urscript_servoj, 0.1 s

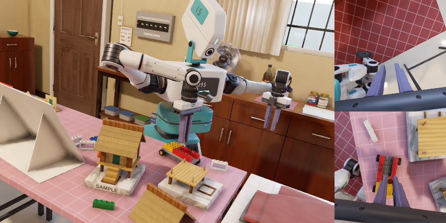R joints 130 48 -115 125 -66 80 49, 353 -185 905, 2 1 -100, 34 -94 0, 14. L joints 55 81 -30 131 103 -113 -25, 300 348 909, 0 0 -100, 97 26 0, 27. Torso joints 242. Base. Camera 1274 -774 1371, -84 45 -31, 43 89 13
servoj([2.2734, 0.8291, -2.0149, 2.1738, -1.1454, 1.3942, 0.8558]) # right
rq_move(226) # right
servoj([0.9607, 1.4115, -0.5175, 2.2873, 1.8041, -1.9665, -0.4348]) # left
rq_move(200) # left
set_torso([0.242])
set_base([0.000, 0.000, 0.0000])

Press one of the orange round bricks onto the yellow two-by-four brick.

servoj([2.3271, 0.9460, -2.0558, 2.3119, -1.1516, 1.4077, 0.8834]) # right
rq_move(254) # right
servoj([0.9628, 1.4088, -0.5174, 2.2869, 1.8033, -1.9703, -0.4335]) # left
